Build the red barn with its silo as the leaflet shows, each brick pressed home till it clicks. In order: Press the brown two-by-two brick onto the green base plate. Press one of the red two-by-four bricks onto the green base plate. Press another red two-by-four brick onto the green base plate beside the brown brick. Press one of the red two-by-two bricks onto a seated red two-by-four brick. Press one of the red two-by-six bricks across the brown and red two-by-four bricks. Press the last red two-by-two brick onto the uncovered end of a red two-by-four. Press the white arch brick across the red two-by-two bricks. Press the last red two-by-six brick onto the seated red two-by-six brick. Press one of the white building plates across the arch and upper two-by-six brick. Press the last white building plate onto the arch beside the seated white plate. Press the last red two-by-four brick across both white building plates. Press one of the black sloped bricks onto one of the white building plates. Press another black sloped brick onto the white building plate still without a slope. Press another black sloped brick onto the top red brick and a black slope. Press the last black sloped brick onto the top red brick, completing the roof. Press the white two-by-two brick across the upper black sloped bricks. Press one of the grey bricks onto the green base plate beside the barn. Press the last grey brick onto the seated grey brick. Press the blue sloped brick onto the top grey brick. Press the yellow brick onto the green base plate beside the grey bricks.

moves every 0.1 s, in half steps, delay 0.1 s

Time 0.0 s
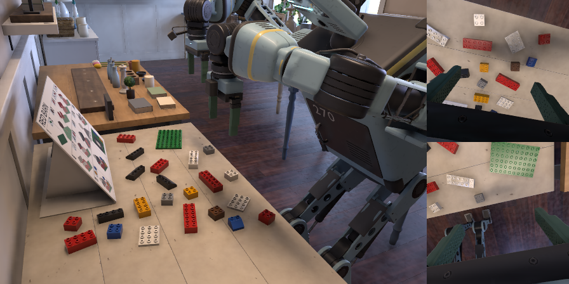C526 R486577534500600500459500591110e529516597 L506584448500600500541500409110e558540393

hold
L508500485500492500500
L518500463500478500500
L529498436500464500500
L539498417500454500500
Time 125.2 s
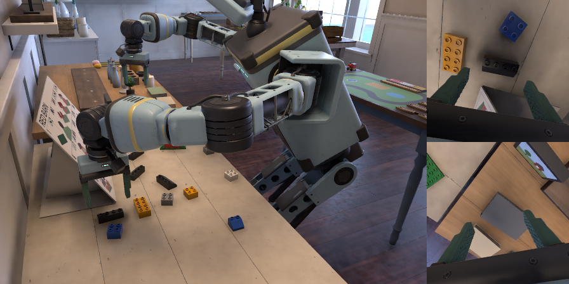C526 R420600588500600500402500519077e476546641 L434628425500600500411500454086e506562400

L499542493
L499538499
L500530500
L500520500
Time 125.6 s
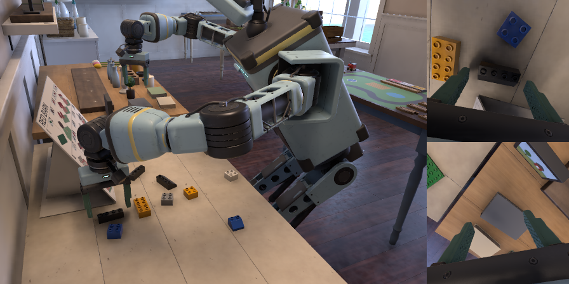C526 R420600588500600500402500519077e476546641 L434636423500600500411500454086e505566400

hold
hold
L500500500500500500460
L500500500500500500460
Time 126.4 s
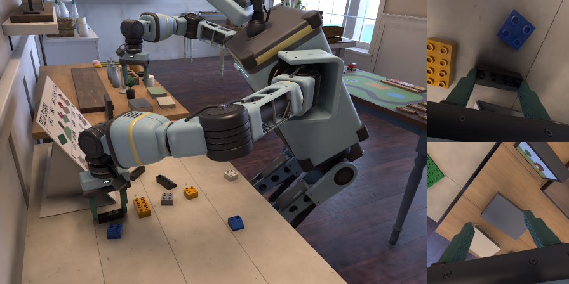C526 R420600588500600500402500519077e476546641 L434639423500600500411500454063e505567400

L500500500500500500490
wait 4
L500472500
L501440501e506468495
L508416503500508500500
L519412507500518500500
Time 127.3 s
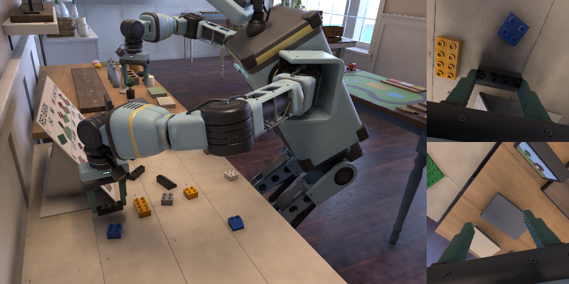C526 R420600588500600500402500519077e476546641 L435631424500600500411500454063e506564399

L532434514500532500500
L541464519500542500500
L542486526500548500500
L541494533501554499500
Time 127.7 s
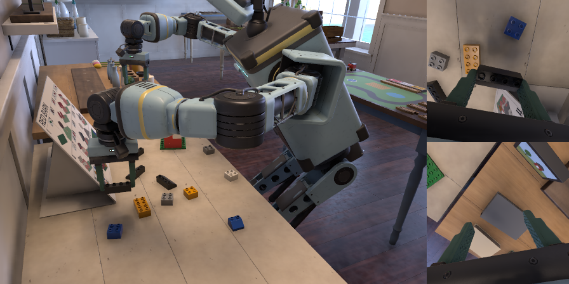C526 R420600588500600500402500519077e476546641 L442619427499600500402499478063e511559396

L534496547500560497500
L529496560500566500500e497490503
L526496568500570500500
L523496571500570500500
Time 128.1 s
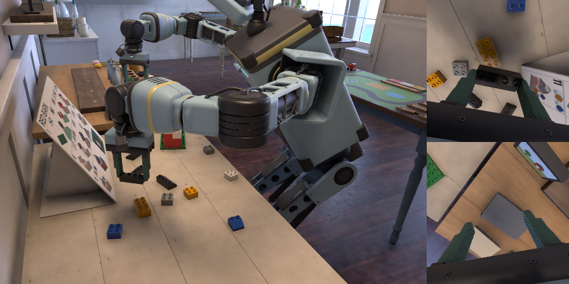C526 R420600588500600500402500519077e476546641 L449617438500600500403500524063e513558395

L519500572500570500500
L513496574500570500500
L513496577501570499500
L514496579501570499500e461490532
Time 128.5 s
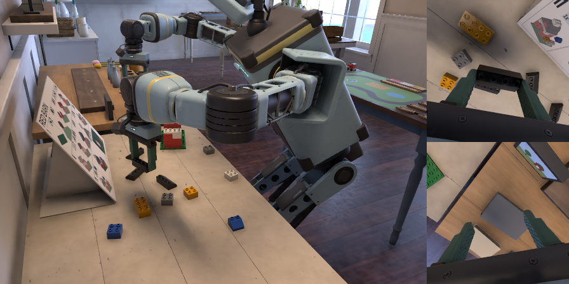C526 R420600588500600500402500519077e476546641 L452617453500600500428500570063e507557399

L514498576500570500500
L511496576500570500500
L513496577500570500500
L513496577501570501500
